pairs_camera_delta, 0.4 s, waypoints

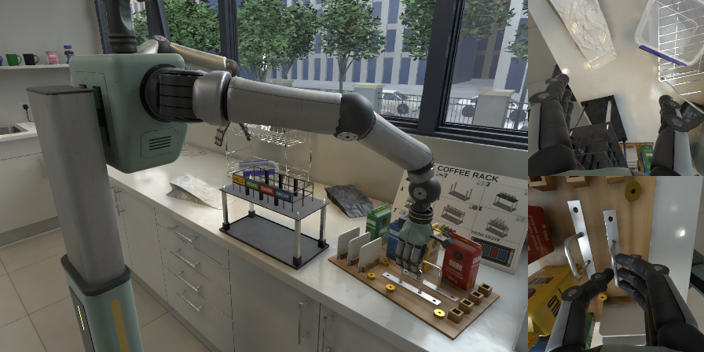R 422 254 945, 2 94 34, -82 21 -53, 4, tips 0 -12 145, 23 8 146, 0 10 146, -23 10 146. L -137 -164 1502, 1 94 34, 88 -17 44, 126, tips 0 76 145, 23 -74 147, 0 -74 147, -23 -74 147. Base. Camera 661, -2 -94 -34

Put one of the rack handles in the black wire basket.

R: position x=+0 y=-23 z=-9 grip=-4 thumb thumb_x=+0 thumb_y=+8 thumb_z=-4 index index_x=+0 index_y=-5 index_z=-3 middle middle_x=+0 middle_y=-4 middle_z=-2 ring ring_x=+0 ring_y=-4 ring_z=-2 | L: position x=+0 y=+0 z=+0 rotation rx=-0.1 ry=+0.0 rz=-0.1 | base forward=+0 left=+0 turn_left=+0.0
